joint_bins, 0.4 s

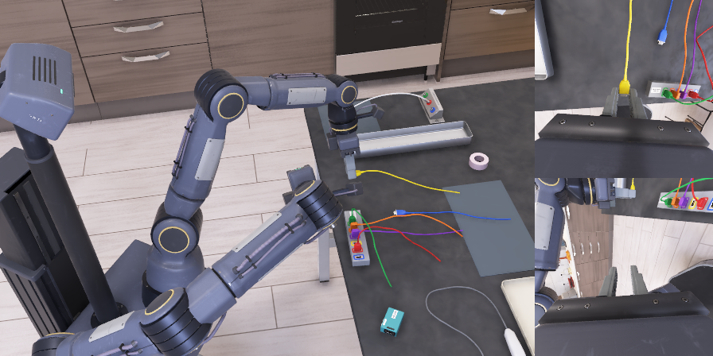R joints -31 62 51 46 -6 78 20, 336 303 248, -49 63 -61, 48 -39 -78, 22. L joints 28 14 -31 81 12 71 -28, 341 565 76, 21 -14 -97, 54 -81 24, 18. Torso joints 374. Camera 790 -529 1204, -39 61 -69, 88 48 -7

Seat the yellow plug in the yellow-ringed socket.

119 139 120 118 118 110 120 52 135 119 140 132 147 134 73 0 128
